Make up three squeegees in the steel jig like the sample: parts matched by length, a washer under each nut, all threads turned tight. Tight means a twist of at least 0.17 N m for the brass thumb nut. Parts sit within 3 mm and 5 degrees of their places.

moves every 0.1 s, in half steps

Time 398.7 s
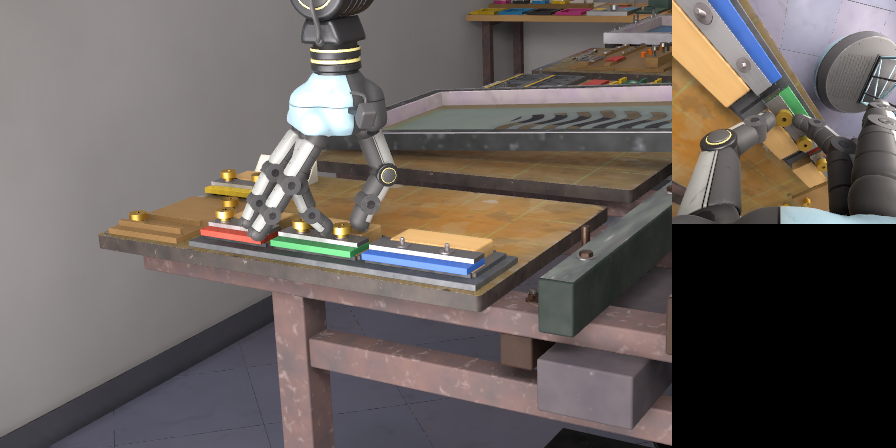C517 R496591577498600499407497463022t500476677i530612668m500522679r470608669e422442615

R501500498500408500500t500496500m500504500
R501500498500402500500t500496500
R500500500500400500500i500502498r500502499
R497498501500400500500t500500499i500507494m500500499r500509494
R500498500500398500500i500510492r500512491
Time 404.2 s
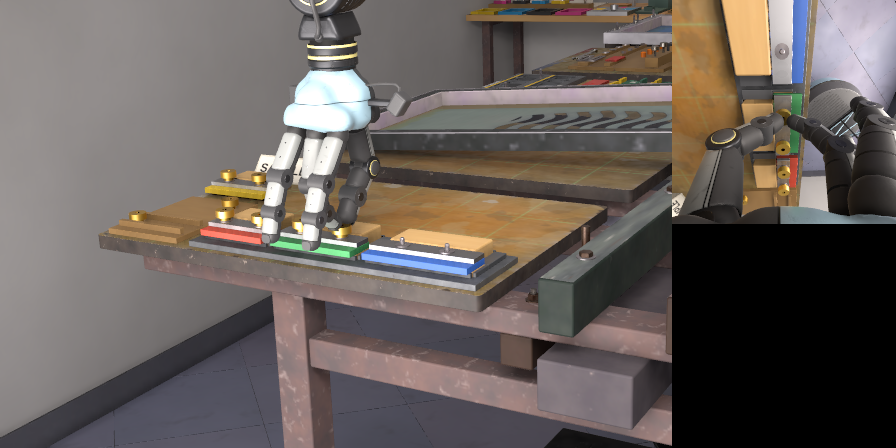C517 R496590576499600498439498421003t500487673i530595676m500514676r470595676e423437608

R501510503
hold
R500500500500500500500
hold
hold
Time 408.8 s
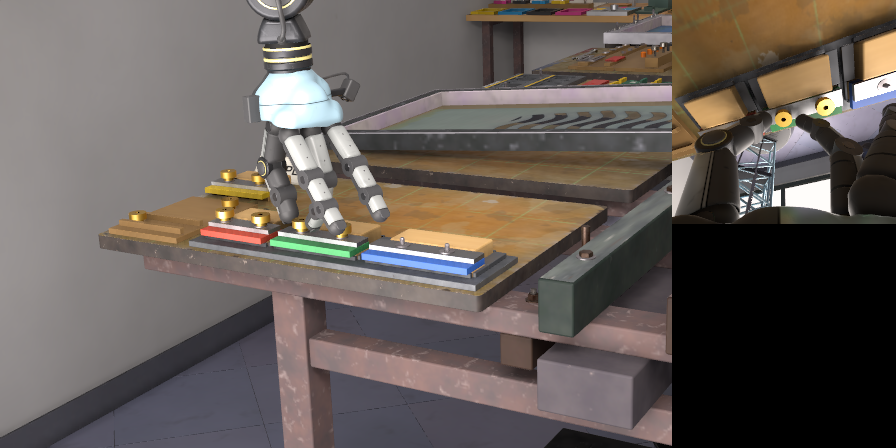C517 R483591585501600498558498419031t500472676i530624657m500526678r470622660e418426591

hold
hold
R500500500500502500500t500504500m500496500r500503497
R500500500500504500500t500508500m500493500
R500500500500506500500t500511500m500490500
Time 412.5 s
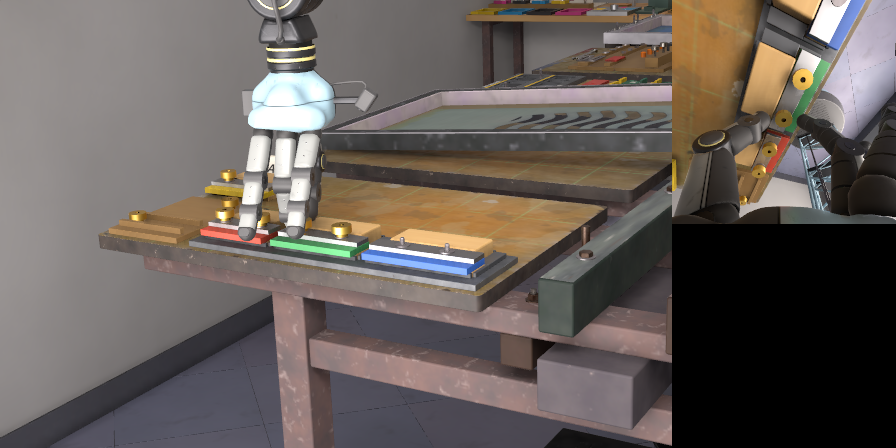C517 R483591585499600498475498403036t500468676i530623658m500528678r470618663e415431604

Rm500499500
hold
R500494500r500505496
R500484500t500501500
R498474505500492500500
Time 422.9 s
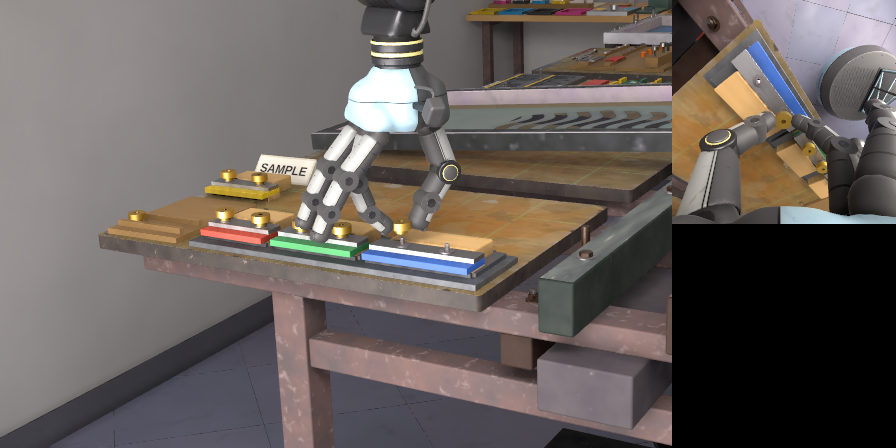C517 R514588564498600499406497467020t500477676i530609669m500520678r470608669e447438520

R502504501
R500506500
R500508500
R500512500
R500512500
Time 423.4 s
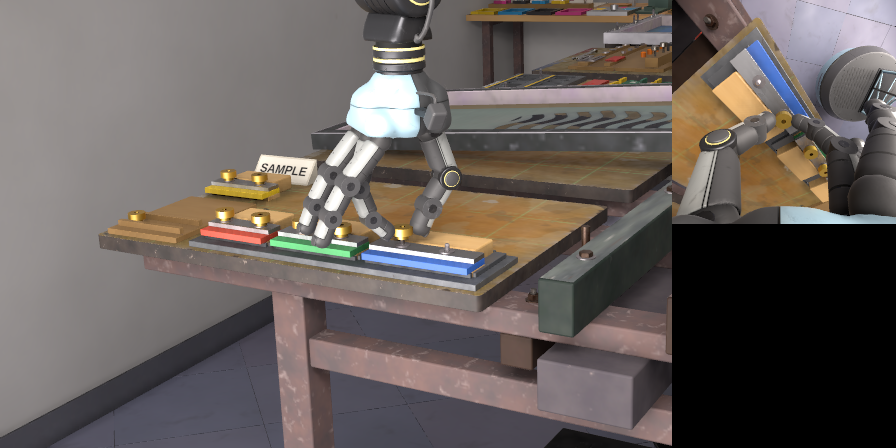C517 R514590564497600498406497467020t500477676i530609669m500520678r470608669e448439521

hold
R500502500
hold
hold
R501500498500514500500
R501500498502534501500
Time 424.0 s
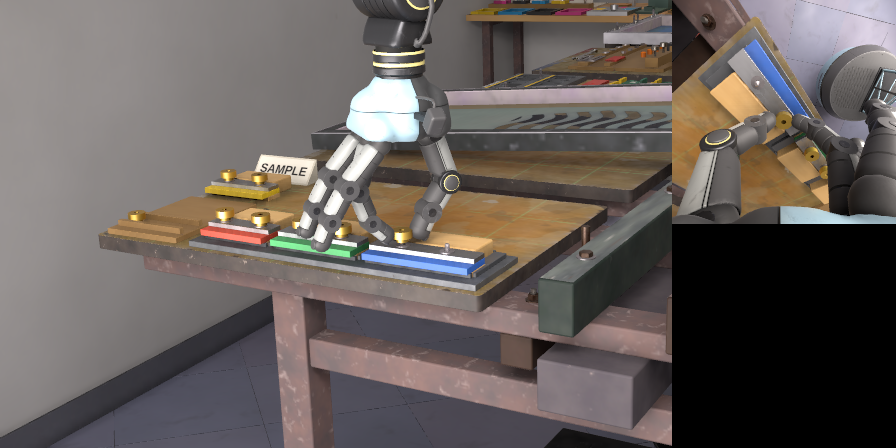C517 R514591564497600499405497470020t500477676i530609669m500520678r470608669e449439521

R500500500502556501500
R500500500500572500500
R500500500500588500500
R500500500500598500500
R500500500500602500500
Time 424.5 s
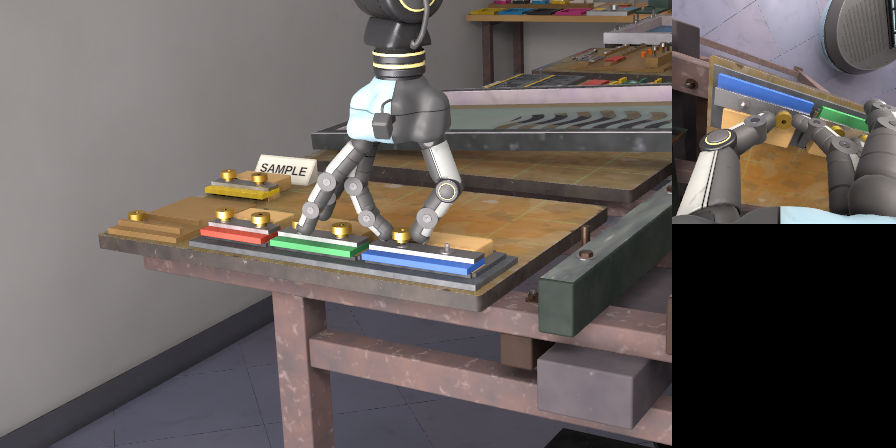C517 R514591564498600501408497539020t500477676i530609669m500520678r470608669e447436529

R500500500499604502500
R500500500499604502500
R500502500500602500500
R499500502500602500500
R499500502499602502500
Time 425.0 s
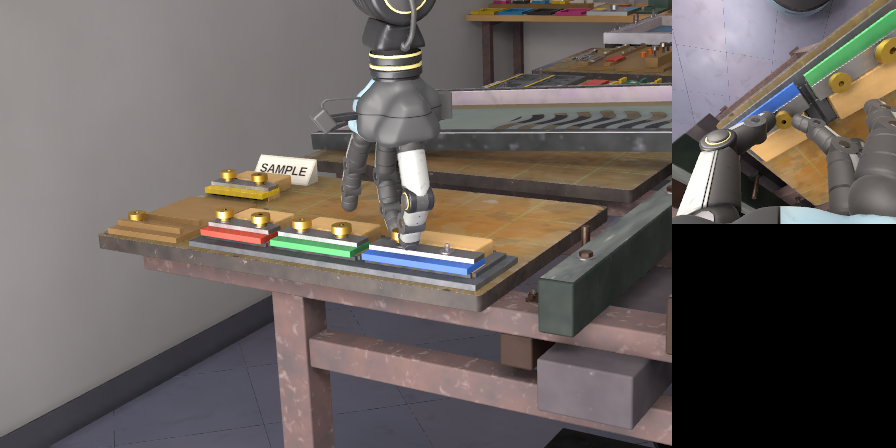C517 R514591564500600503480497598020t500477676i530609669m500520678r470608669e444432541

R499502502499602502500
R499500502500604500500
R500500500498604499500
R500500500499602502500
R502500501500602500500i500499501m500496499
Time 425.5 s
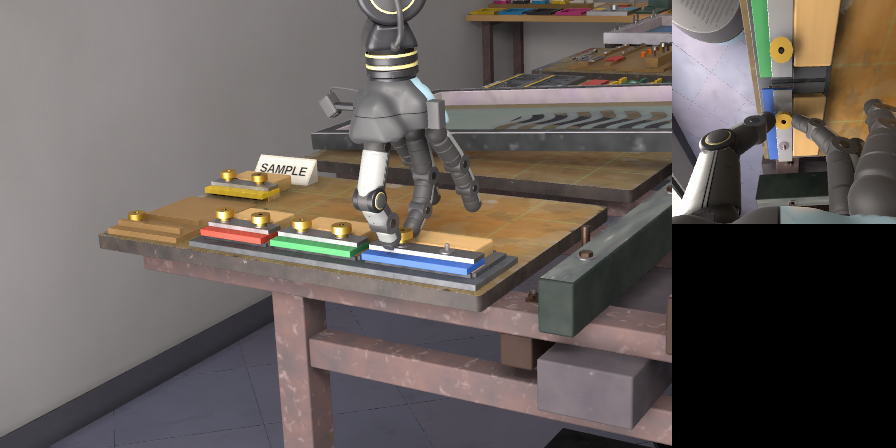C517 R514591565502600502569497572020t500477676i530609669m500520678r470608669e442431555

R502500501500604500500
R500500500500604500500e491504564
R502502501500602500500
R502500501497602501500
R502500501497602501500
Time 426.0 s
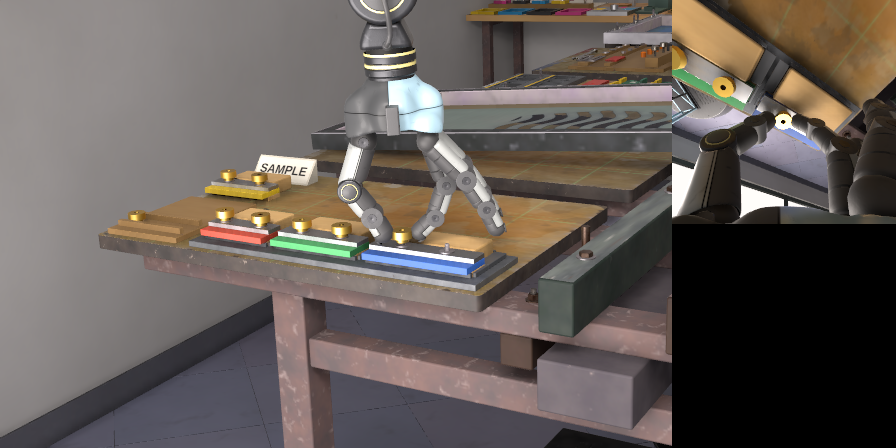C517 R514591565503600500599497484020t500476676i530608670m500520678r470608669e440432570

R502502501500604500500
R500500500500604500500
R501500498500602500500
R501502498500602500500
R501502498500602500500
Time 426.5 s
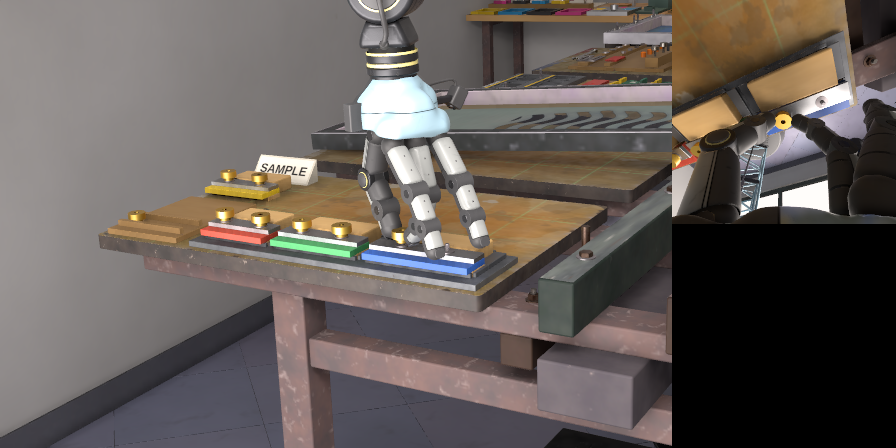C517 R514591565501600498543498410020t500476676i530608670m500520678r470608669e439435585

R501500498499600502500
R503500499497598501500
R502500501498598499500
R500502500500598500500
R499502497500598500500
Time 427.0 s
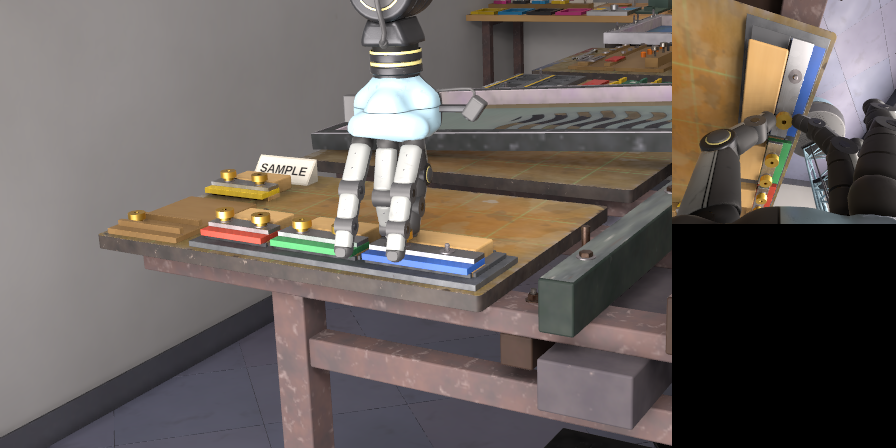C517 R514591565499600498453498412020t500477676i530608670m500520678r470608669e438442599

R499502497500598500500
R498500499500598500500e498534552
R500500500500598500500
R500502500500584500500
R498500499500566500500
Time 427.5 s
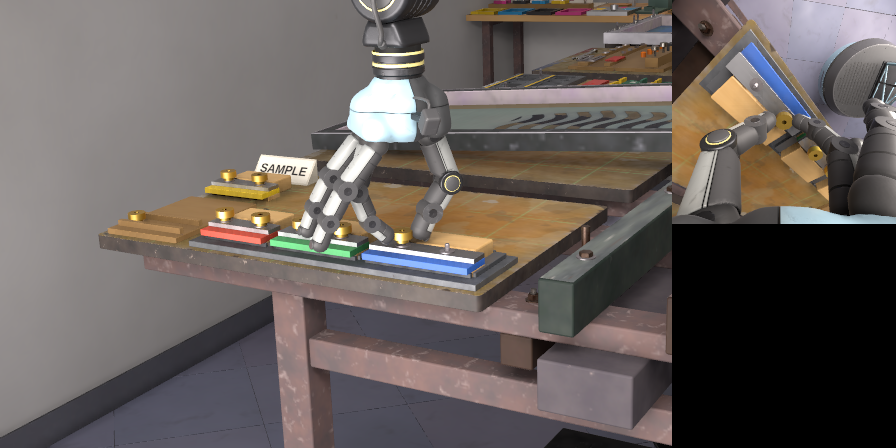C517 R514591565498600499402498480020t500477676i530608670m500521678r470608669e437450611

R498500499500538500500
R500500500500514500500
R500500500m500496499
Ri500501499r500501499
Rt500502499m500497499
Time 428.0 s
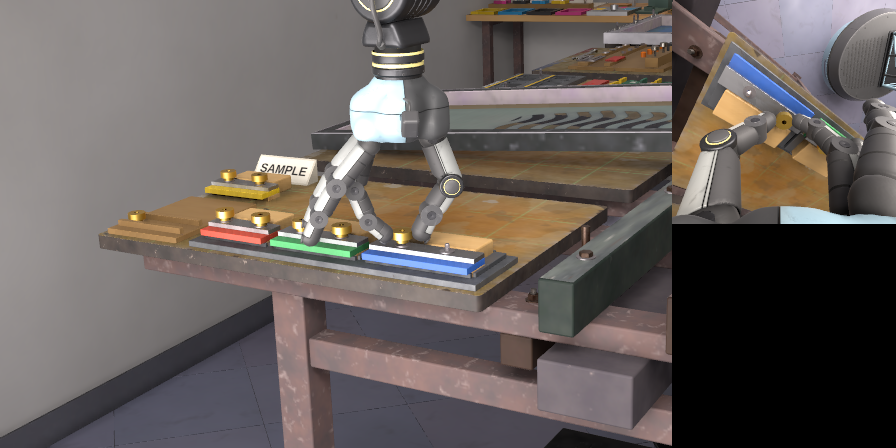C517 R514591565498600500400498497020t500477676i530608669m500521678r470608669e437452613

R500498500500496500500t500501500m500499500r500501500
R500496500500490500500t500499500i500500501m500501500r500500501
R500496500500476500500i500499501r500499501
R500498500500460500500t500499500m500501500
R500498500500438500500t500499500m500501500
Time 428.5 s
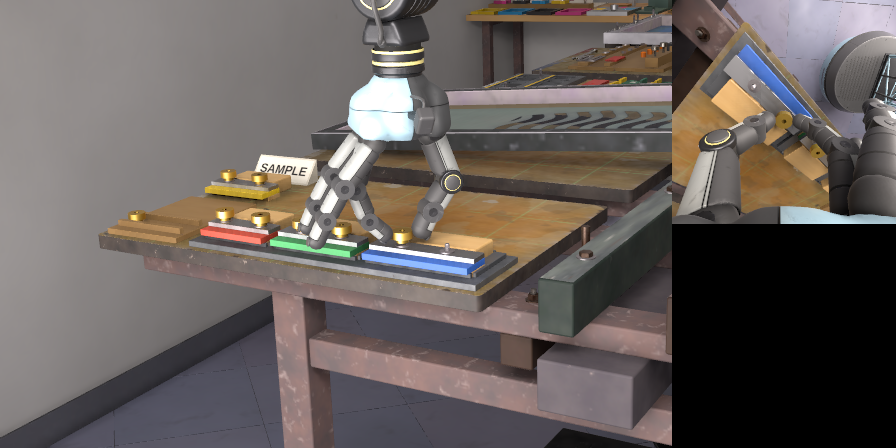C517 R514590565498600499403498474023t500476676i530607670m500522678r470608670e437449611

R500498500500416500500t500498500m500502500
R500500500500404500500t500498500e502474461
R500500500500402500500
R500500500500402500500i500506496r500506496
R498498499500402500500i500511492r500511492
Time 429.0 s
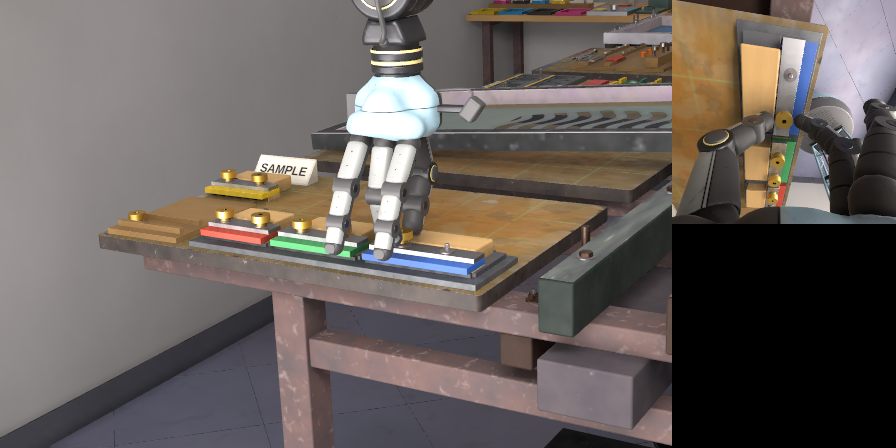C517 R514591565499600498459498409026t500474676i530610668m500524678r470610668e438442600

R499498497500402500500i500513490r500513491
R500500500500402500500i500511492r500510492
R500500500500400500500r500506495
R500500500500398500500i500503497
R500498500500398500500i500501499r500505496
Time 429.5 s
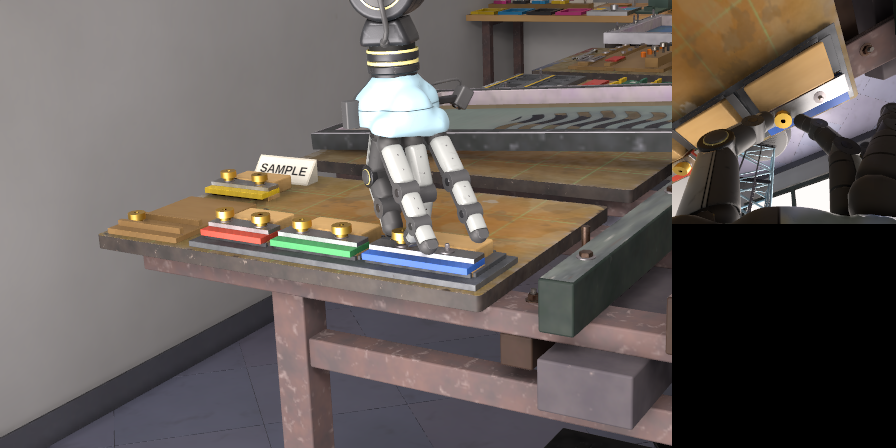C517 R514591565501600497550497413027t500474676i530623659m500524678r470620661e438436586

R500500500500400500500
R500500500500400500500
R498500499502398501500i500501499
R499498497502398501500
R499498497502398501500
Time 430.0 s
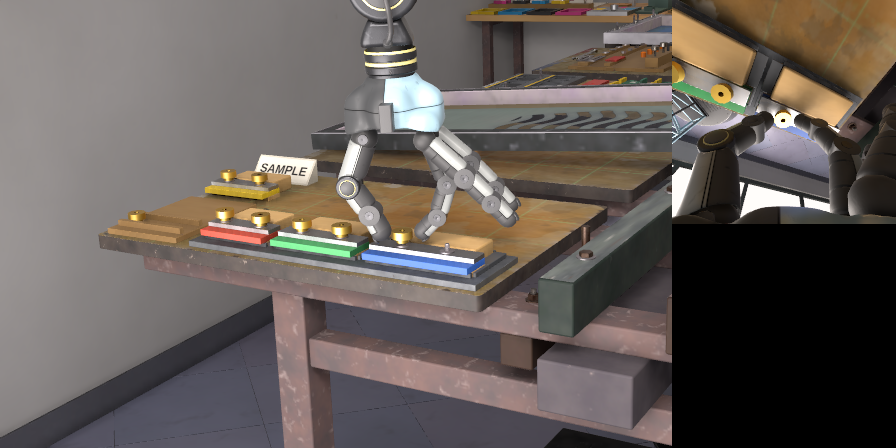C517 R514590564502600499600497491027t500474676i530625657m500524678r470625657e440432570

R500500500500398500500
R500500500501398498500e506496452
R500500500503400499500
R500500500502400501500
R501500498500398500500
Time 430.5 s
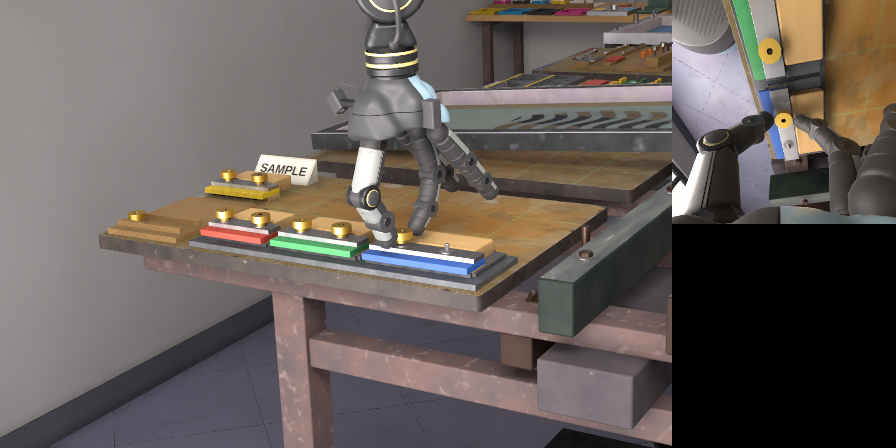C517 R514591565502600502565497576027t500474676i530625657m500524678r470625657e442431557

R501500498500398500500
R498500499500398500500
R500500500500398500500
R500500500500398500500
R500500500502398501500
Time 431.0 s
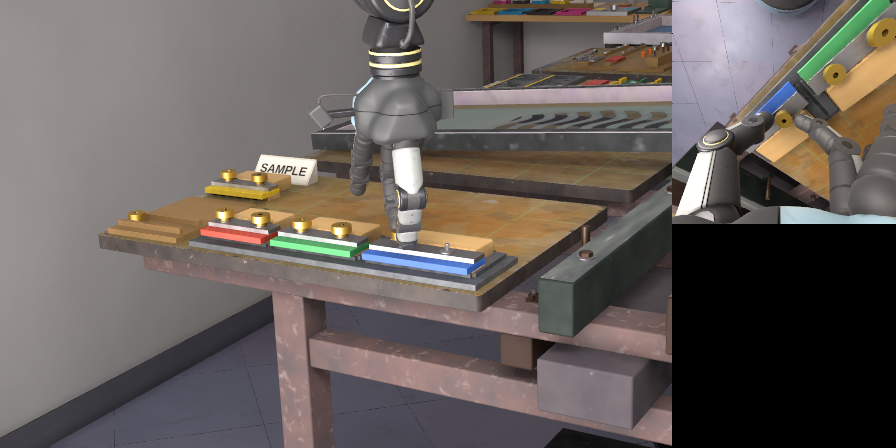C517 R514591565499600502475498597027t500474676i530625657m500524678r470625657e444432543

R501500498502396501500
R501500498501396498500
R500500500501394498500
R499500502500394500500e510514458
R500502500500396500500
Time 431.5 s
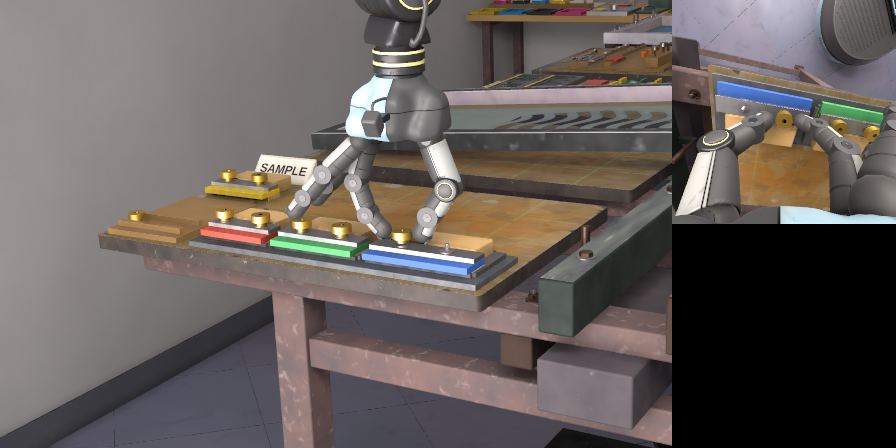C517 R514591564498600501405498533027t500474676i530625657m500524678r470625657e447435530

R500500500500398500500
R500500500500408500500
R500500500502426501500
R500500500503452499500
R500500500501480498500
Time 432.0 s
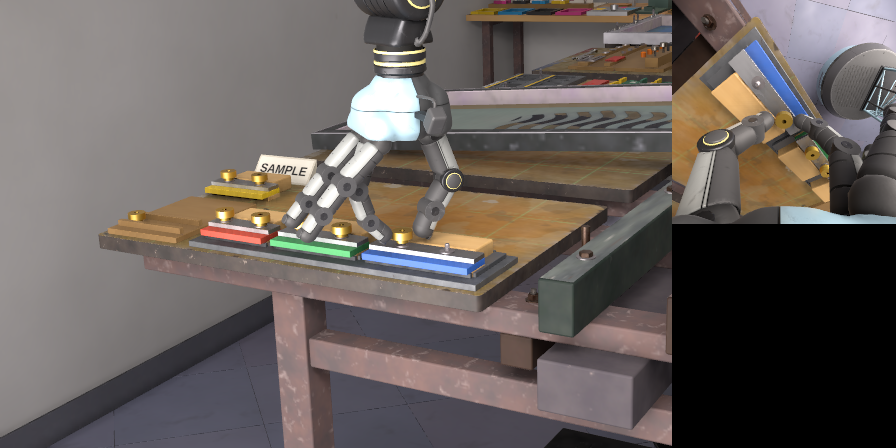C517 R514591564498600500406498467027t500474676i530625657m500524678r470625657e449439520

hold
hold
R498500499499508502500t500505500m500496500
R498500499499514502500t500506500m500495500
R499500502500528500500m500495500
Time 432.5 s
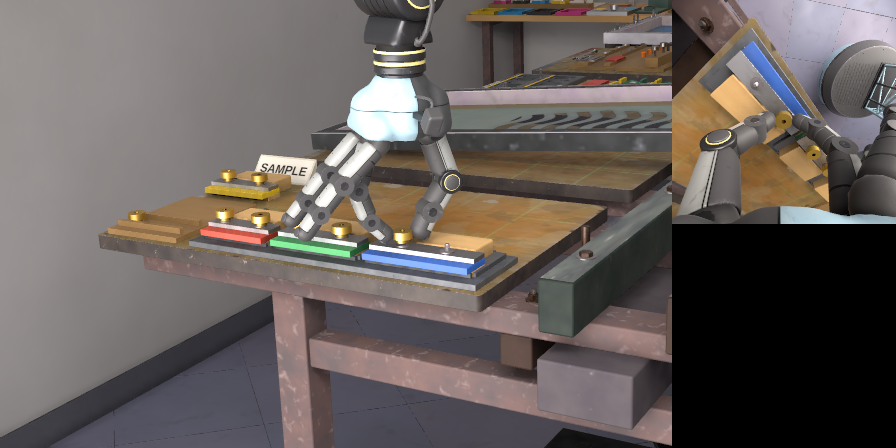C517 R514591564497600499404497474021t500477677i530625657m500521678r470625657e449439521

R499500502500544500500t500502499i500499501m500497499r500499501
R500500500500568500500t500502498i500494505m500495498r500495504
R500500500500590500500t500503498i500493506m500496498r500494505
R500498500499602502500t500505498i500492506m500494498r500493506
R500498500499606502500t500505499i500492506r500492506
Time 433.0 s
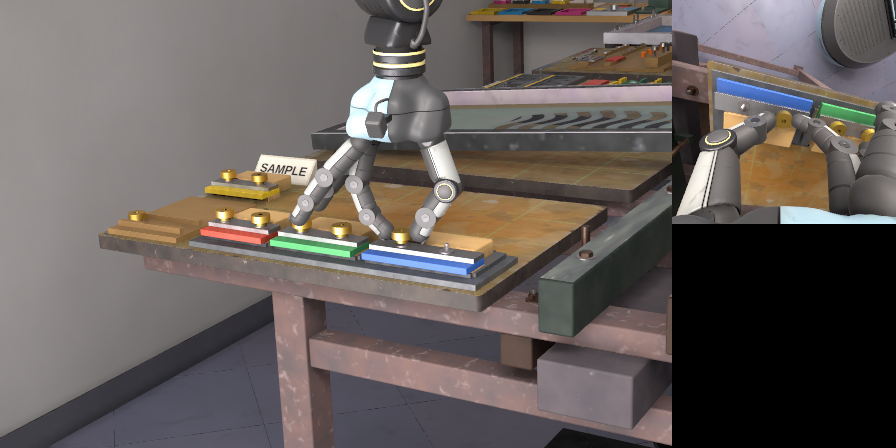C517 R514591565497600501412497547020t500477676i530617663m500520678r470618662e447436529

R500500500500608500500i500492506
R498498499500608500500i500494504
R498498499500606500500i500495504r500496503e488486556
R500500500499604502500r500495503
R500498500497602501500
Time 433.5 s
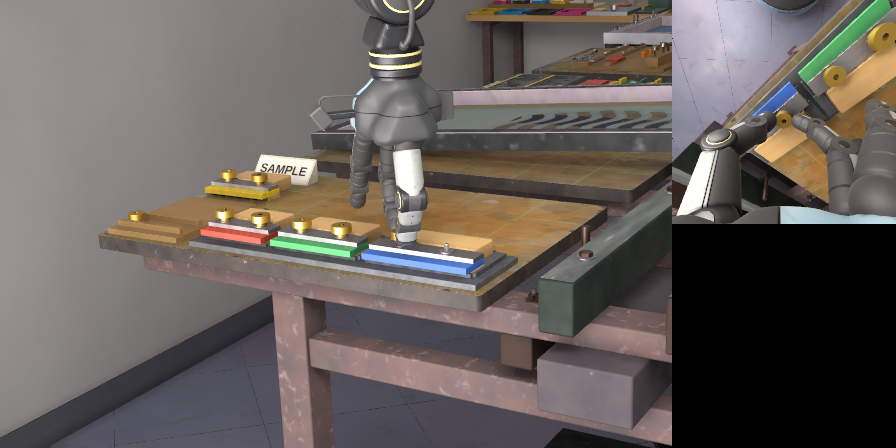C517 R514591565499600503491497600019t500478676i530609669m500520678r470609669e444432543

R501498498497602501500
R500498500500602500500i500501499
R500500500500602500500
R500500500500602500500
R502498501498602499500i500499501
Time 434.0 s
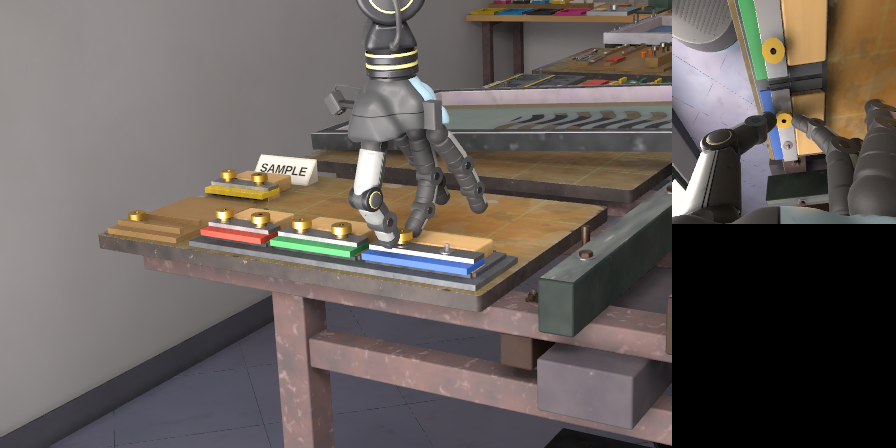C517 R514591565502600502576497564019t500478676i530610668m500520678r470608669e442431556

R500498500498600499500
R500500500500600500500
R500500500500602500500i500501499
R502500501499602502500
R502500501500602500500
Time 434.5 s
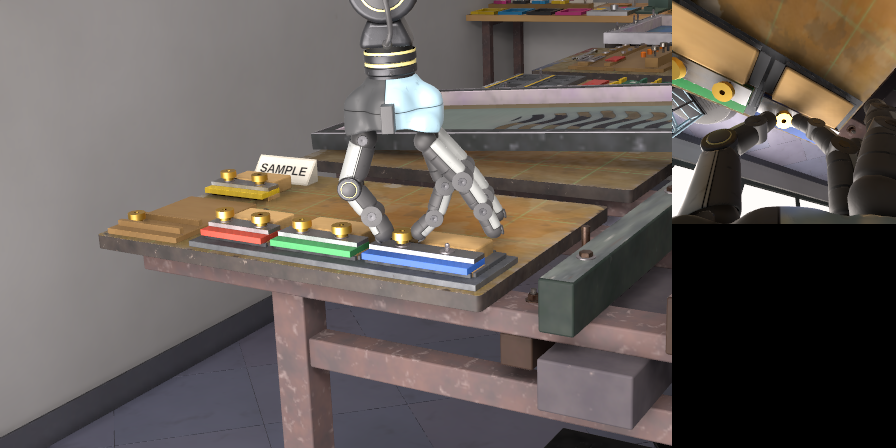C517 R514591565502600500597498475019t500477676i530610669m500520678r470608669e440432570

R500500500500602500500i500499500
R500500500498602499500
R500500500497602501500
R500500500500602500500
R501500498500602500500e494522561
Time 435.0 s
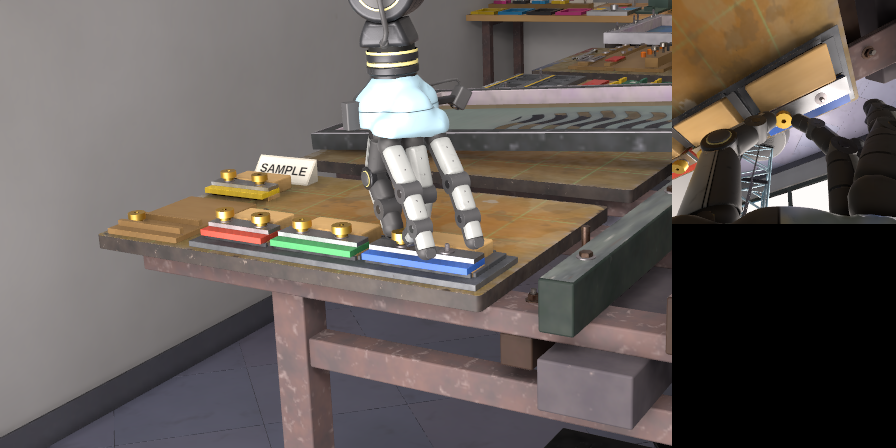C517 R514591565501600498535498406019t500477676i530608669m500520678r470608669e439435584

R501498498500602500500
R502500501498600499500
R500500500500598500500
R500500500500598500500
R500500500499598502500
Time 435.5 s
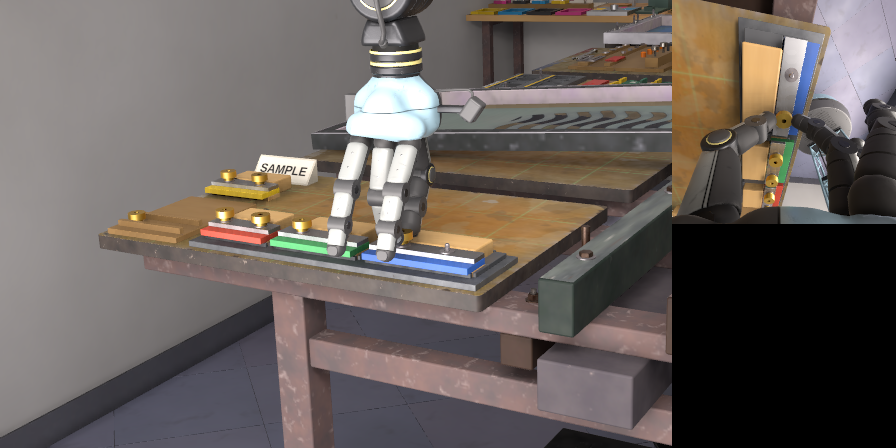C517 R514591565499600498446498416019t500477676i530608669m500520678r470608669e438442599

R500500500499598502500
R501500498500598500500
R501498498500596500500
R498498499500584500500e497532545
R500500500498568499500
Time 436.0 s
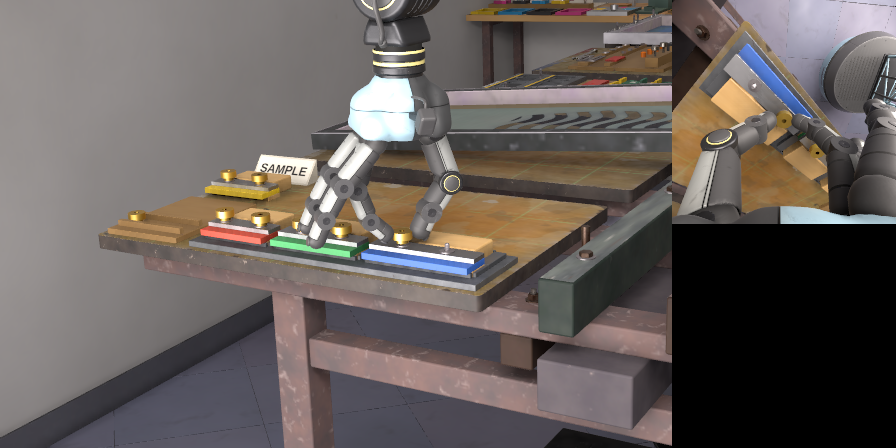C517 R514591565497600500401497485019t500478676i530608669m500520678r470608669e437450611

R500500500498542499500
R500500500500516500500
hold
hold
R501498498500494500500t500504499
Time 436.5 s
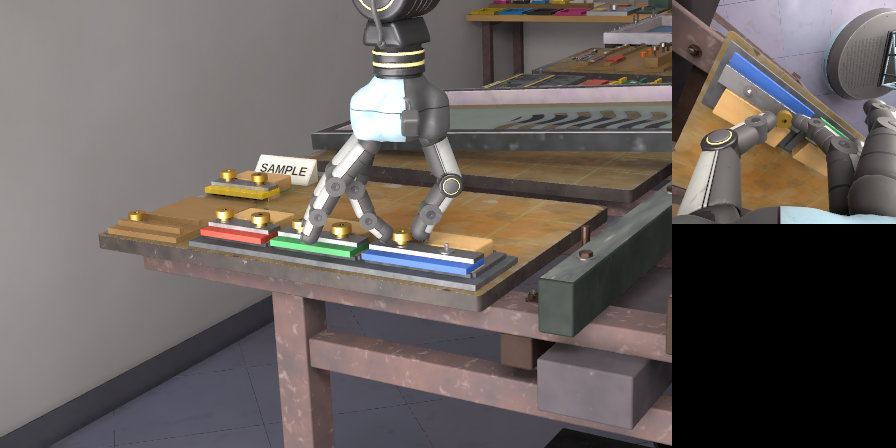C517 R514591565497600500400497497019t500478676i530608669m500521678r470608669e437452614

R501498498500486500500t500502499m500497499
R500498500500472500500t500499500m500501500
R500498500500456500500
R498498499500434500500t500499500
R499500497500414500500t500498500m500501500
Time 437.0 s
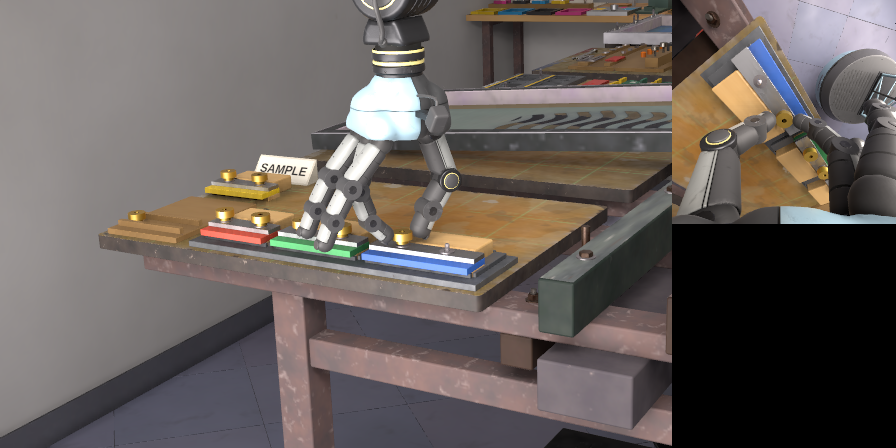C517 R514590565498600499410497457023t500476676i530608669m500522678r470608669e437448610

R500500500500404500500t500497500m500502500
R500500500500402500500t500497500m500503500
R498500499500402500500i500503498m500501500r500503498
R498498499500402500500i500509494r500510493
R500498500500402500500i500512492r500512491
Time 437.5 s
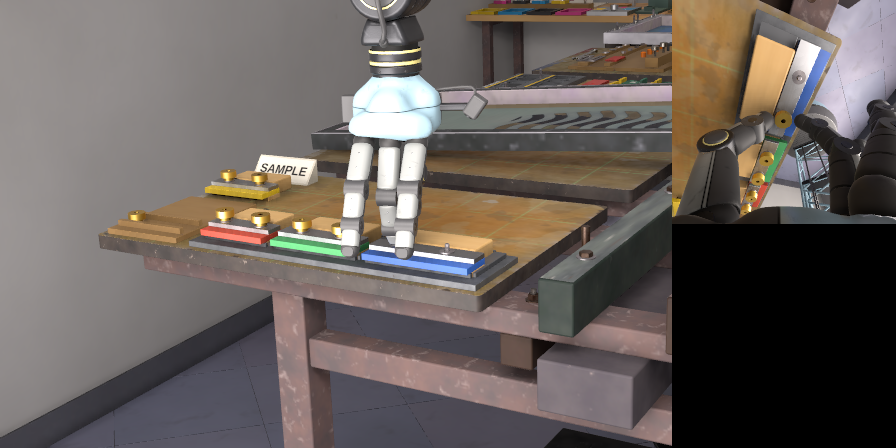C517 R514591565499600497480497402028t500473676i530614665m500524679r470613666e438440596

R499500502500400500500i500511492r500511492
R499500502500400500500i500507494r500508494
R500500500500398500500i500504496r500505496e503482451
R501498498500398500500
R500500500502398501500i500502498r500501499
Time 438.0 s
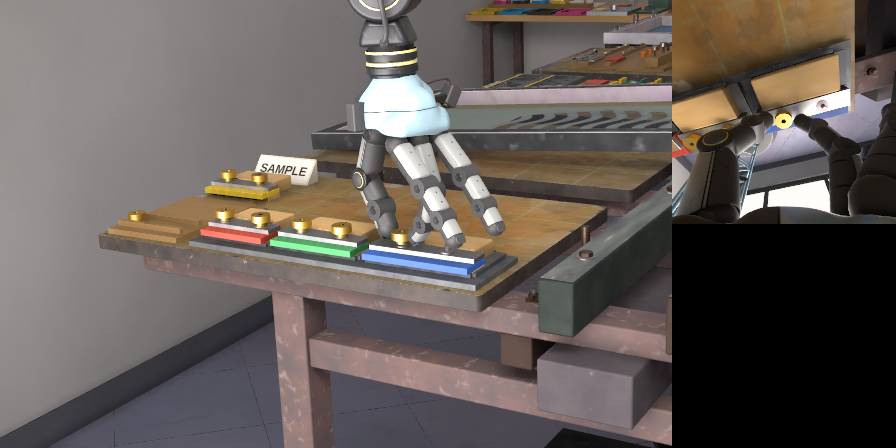C517 R514591565502600498568497427028t500473676i530624658m500524678r470624658e438435583

R500498500502400501500r500501499
R499500497500400500500
R498500499500398500500
R498500499500398500500
R501500498502398501500
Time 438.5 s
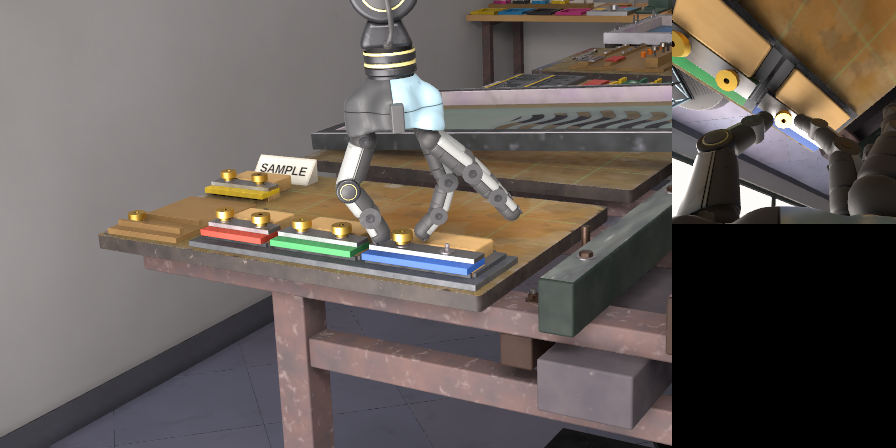C517 R514591565503600500599497513028t500473676i530624657m500524678r470624657e440431568

R500500500502398501500
R500500500502400501500
R500500500500400500500
R500500500500398500500e507500455
R500500500502398501500
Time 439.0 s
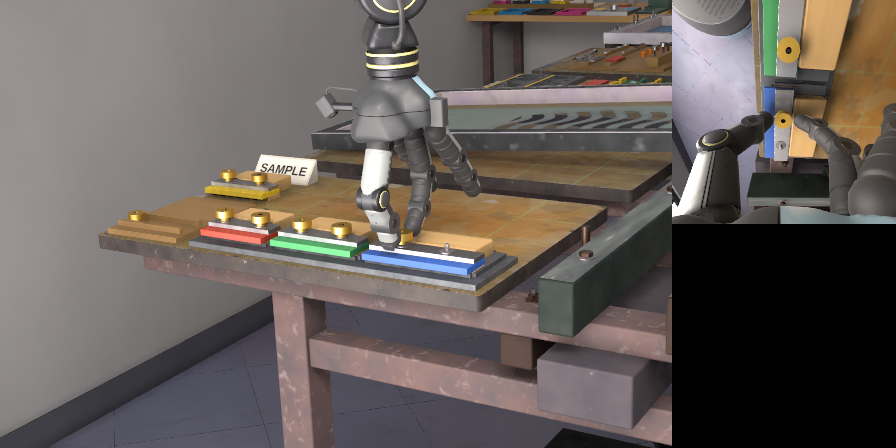C517 R514591565501600502546498589028t500473676i530624657m500524678r470624657e442431554

R500500500502398501500
R501500498501398498500
R501498498501398498500
R500500500500398500500
R500500500502396501500
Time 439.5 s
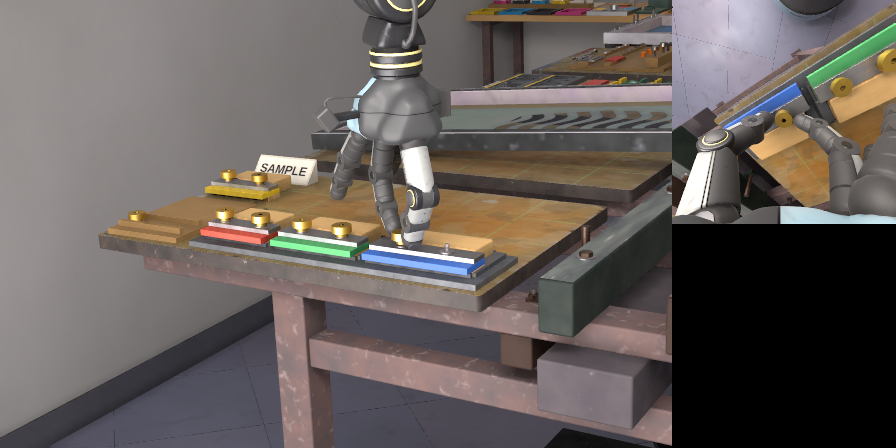C517 R514591565499600502454498589028t500473676i530624657m500524678r470624657e445433540

R500502500502396501500
R500500500500394500500e510512458
R500500500500394500500
R500500500500396500500
R499500497501398498500
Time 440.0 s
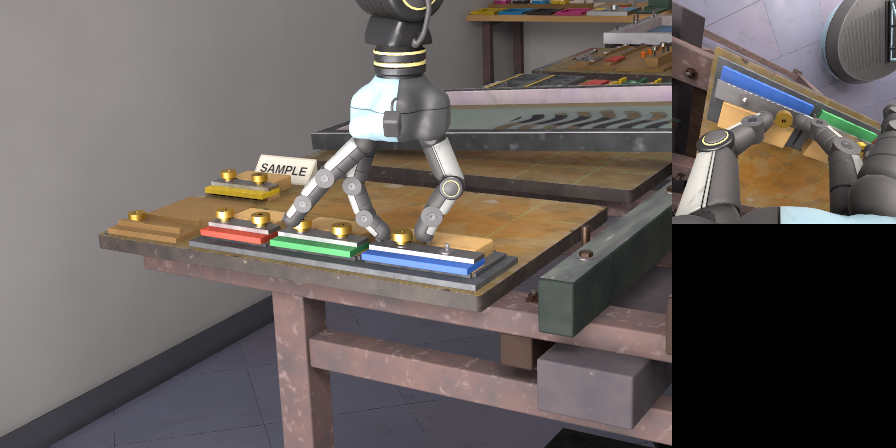C517 R514591564497600500401497510028t500473676i530624657m500524678r470624657e447436528

R500500500503412499500
R499500502500432500500
R502500501500460500500
R499500502500484500500
hold
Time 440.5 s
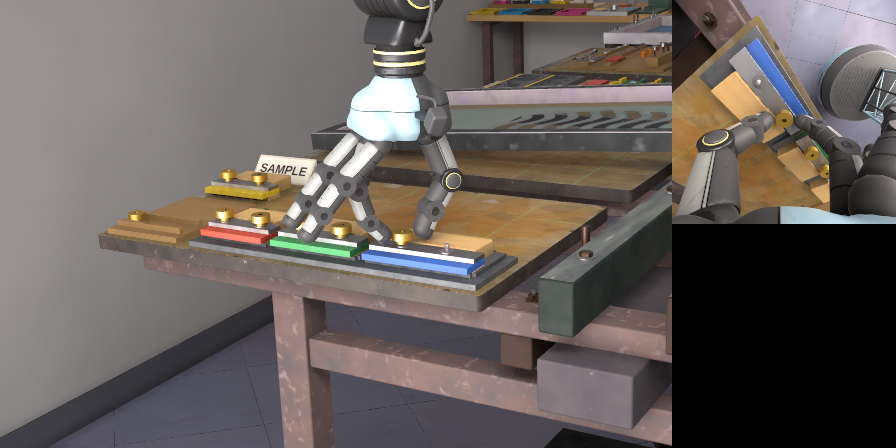C517 R514591564498600499406497467028t500473676i530624657m500524678r470624657e449439521

hold
R498500499500508500500t500502500m500498500
R499500497500514500500t500506500m500495500
R500500500500528500500m500494500
R500500500500544500500t500503499m500497499
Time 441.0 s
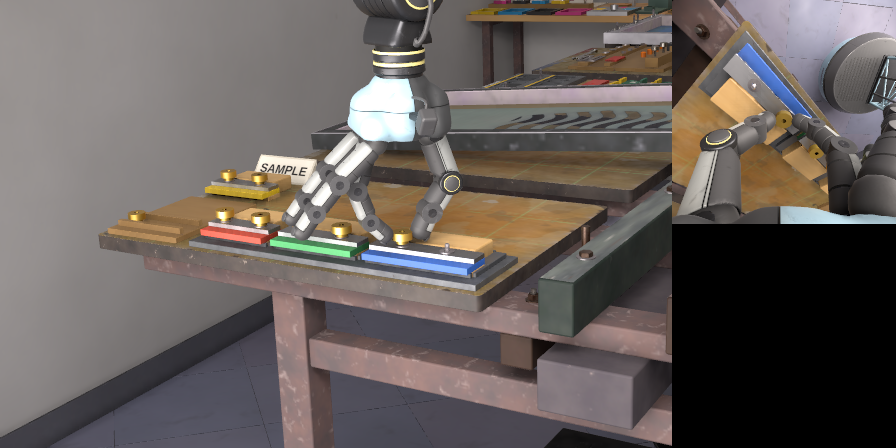C517 R514591564497600499402497482020t500477677i530624657m500521679r470624657e448438522

R500500500500570500500t500504498i500496503m500494497r500495504
R500500500500590500500i500494505r500493506
R500500500499602502500t500505498i500494505m500493498r500492506
R500498500499606502500t500504499i500495504r500492506e489484552
R500498500500606500500i500494504r500492505
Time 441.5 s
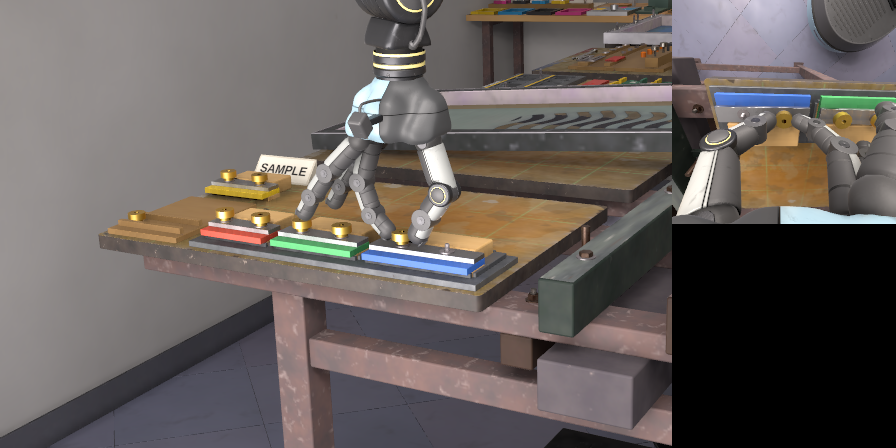C517 R514591564498600502423497564019t500478676i530617662m500520678r470615664e446435532

R500498500500606500500i500494504r500494504
R498498499499606502500i500495504r500495503
R500498500499604502500
R500500500498602499500i500497503r500498502
R500500500498602499500i500496503
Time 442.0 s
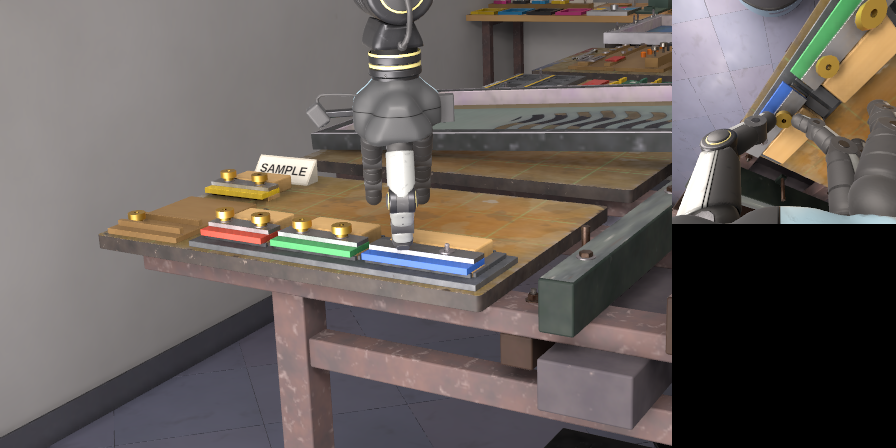C517 R514591564500600502510498599019t500478676i530611667m500520678r470609668e444432545

R500498500500602500500
R500498500500602500500
R500500500500602500500
R500500500499602502500
R500498500499602502500
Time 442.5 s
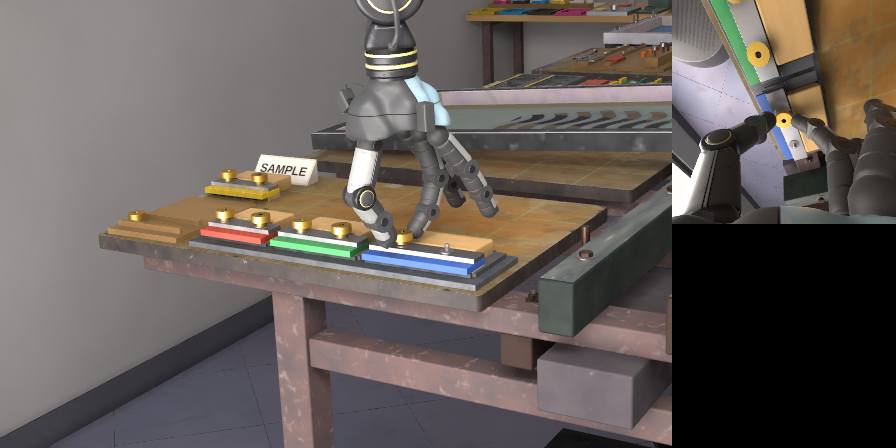C517 R514591564502600502587498549019t500477676i530609669m500520678r470609669e442431558

R500500500500602500500
R500500500498602499500
R500500500498602499500e492506565
R500500500500602500500
R500500500500600500500
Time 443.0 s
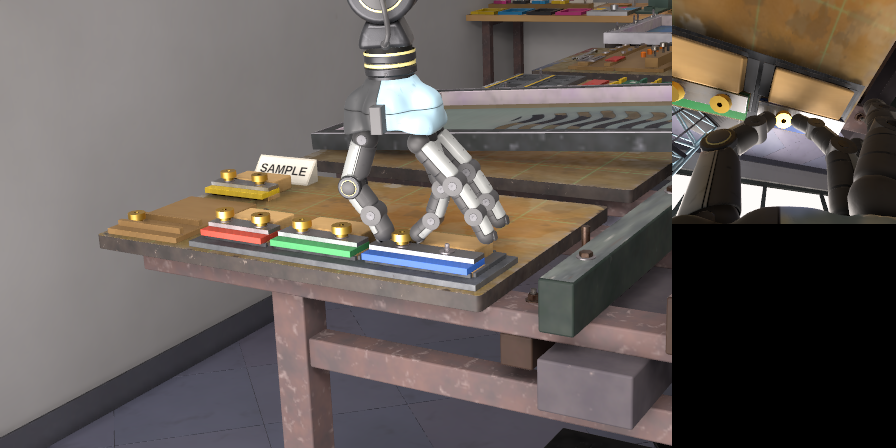C517 R514591565502600499590498456019t500477676i530609669m500520678r470608669e440432573

R500500500499602502500
R500498500497602501500
R500500500498602499500
R500500500500602500500
R500498500500602500500
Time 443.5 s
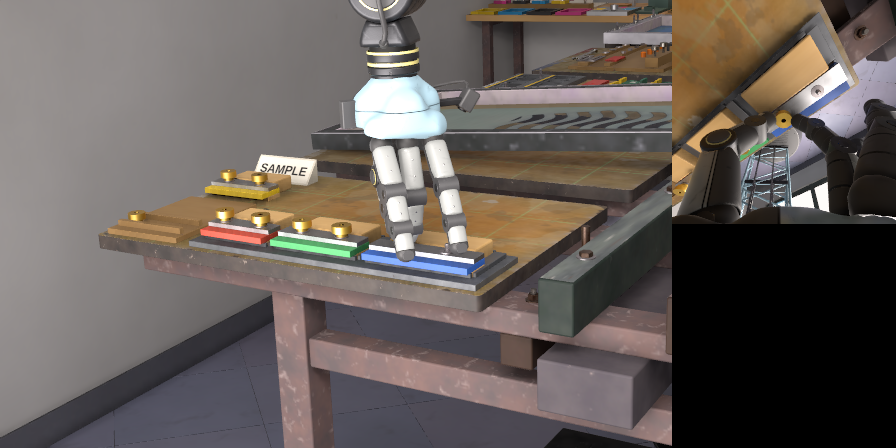C517 R514591565500600498516498401019t500477676i530609669m500520678r470608669e439436588

R500500500500600500500
R500500500498598499500e495528559
R500500500500598500500
R500498500500598500500
R501500498499598502500
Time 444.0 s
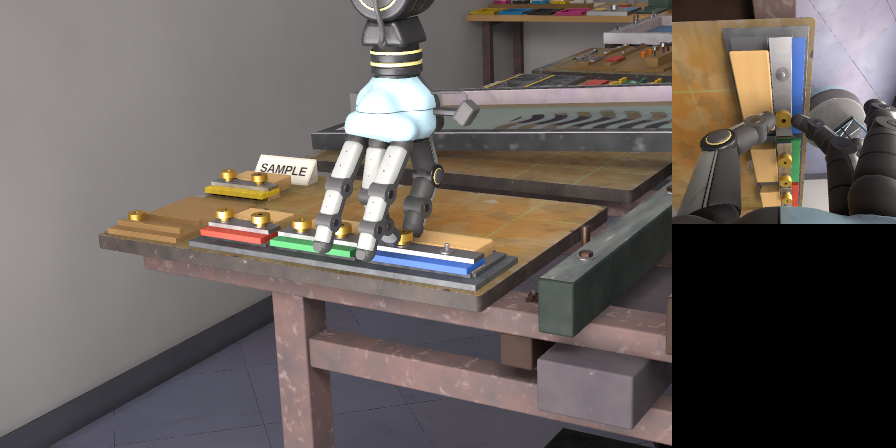C517 R514591565498600499431498428019t500477676i530609669m500520678r470608669e438443602

R501500498499596502500
R500500500500596500500e496536551
R500498500500586500500
R500500500500568500500
R501500498498542499500
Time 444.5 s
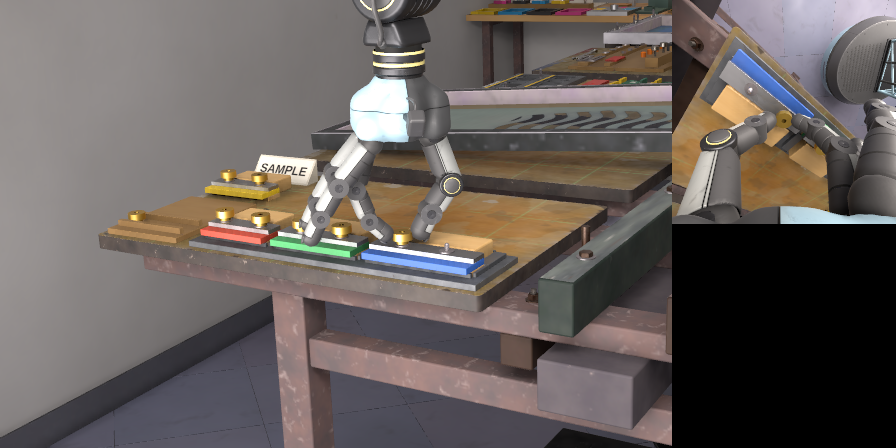C517 R514591565497600500400497495019t500477676i530609669m500520678r470608669e437452613

hold
R500498500500502500500
hold
hold
hold
R500498500500494500500t500503499m500496499
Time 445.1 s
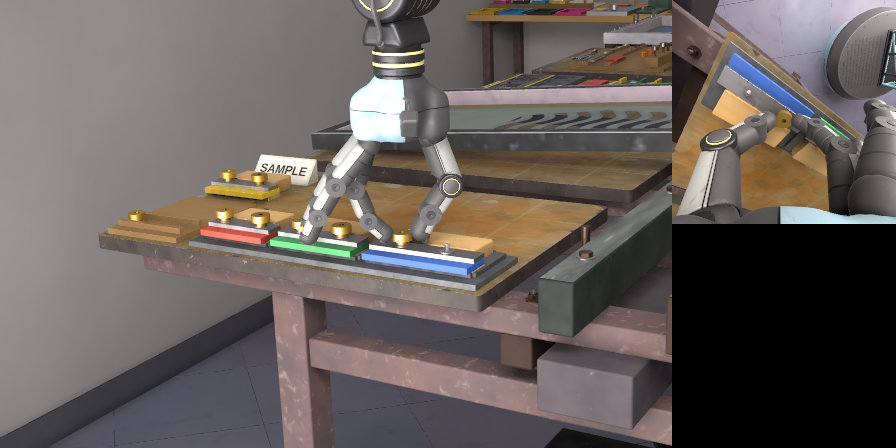C517 R514591565497600500400497498019t500477676i530609669m500520678r470608669e437452614

R501498498500486500500t500501500m500499500
R501498498500472500500t500499500m500501500
R500498500500456500500
R498500499500434500500t500498500m500501500
R498500499500412500500t500498500
